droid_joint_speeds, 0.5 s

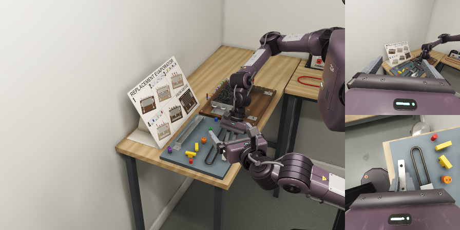R joints 67 45 -91 107 -52 -17 -102, 454 -62 73, 18 37 -91, 90 -45 0, 15. L joints -19 59 38 115 -53 44 -124, 457 275 403, 44 -90 -7, -90 -44 -2, 110. Torso joints 880. Base. Camera 467 1142 1045, 15 -82 -56, -99 -15 -5

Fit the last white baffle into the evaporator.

[0.02, 0.35, 0.12, 0.22, -0.08, -0.10, 0.44, 0.90, 0.00, 0.00, 0.00, 0.00, 0.00, 0.00, 0.00, 0.00, 0.000, 0.000, 0.000, 0.000]
